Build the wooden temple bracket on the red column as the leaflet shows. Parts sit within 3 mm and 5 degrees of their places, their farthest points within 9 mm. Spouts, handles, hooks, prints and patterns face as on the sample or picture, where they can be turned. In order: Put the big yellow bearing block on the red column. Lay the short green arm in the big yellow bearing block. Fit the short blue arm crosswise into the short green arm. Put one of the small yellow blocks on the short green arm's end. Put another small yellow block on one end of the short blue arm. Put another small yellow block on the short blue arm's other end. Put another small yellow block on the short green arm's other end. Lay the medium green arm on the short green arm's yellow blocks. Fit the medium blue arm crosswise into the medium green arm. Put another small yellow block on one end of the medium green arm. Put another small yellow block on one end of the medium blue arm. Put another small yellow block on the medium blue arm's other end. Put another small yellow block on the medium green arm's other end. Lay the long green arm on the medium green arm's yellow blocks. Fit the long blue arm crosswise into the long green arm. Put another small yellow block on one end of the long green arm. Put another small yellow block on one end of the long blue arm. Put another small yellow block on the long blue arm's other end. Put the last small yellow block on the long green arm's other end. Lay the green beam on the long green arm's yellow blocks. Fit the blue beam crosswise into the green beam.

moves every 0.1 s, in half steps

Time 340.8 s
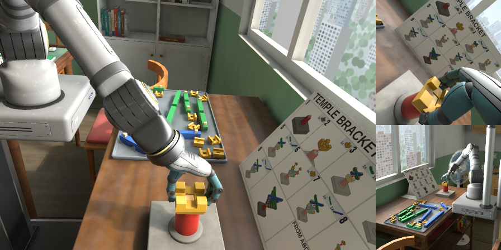C531 R516590342502600495600499507055t513503604i520570606m505570605e436500376

Rt500499500i500503500m500503500
Rt500496500i500506500m500506500
Rt500496500i500506500m500506500
Rt500498500
hold
hold
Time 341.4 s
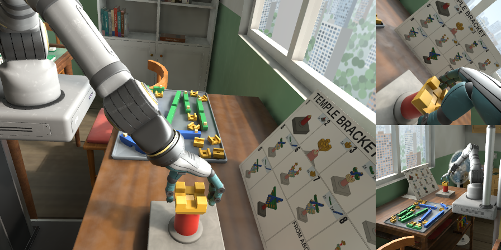C531 R516590342502600495600498507065t513500604i520577606m505577605e436500376

Rt499501500
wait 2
R500476504
R498454515500498500500t500505500i500498500m500497500
R492444549500492500500t500510500i500493500m500492500
R485450584500484500500t500513500i500489500m500488500
R480468616502478501500t500513500i500489500m500488500
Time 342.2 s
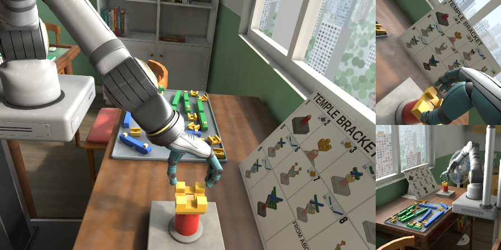C531 R515582349502600495599498511049t512509604i520571606m505570605e433494382

R479484631502474501500t500511500i500489500m500489500
R477498637502472501500t500502500i500499500m500499500
R475506638502470501500t501509499i500495499m500495499
R475512638502468501500t500501500i500496500m501497500
R475516638503466502500t500503499i500496499m500497499
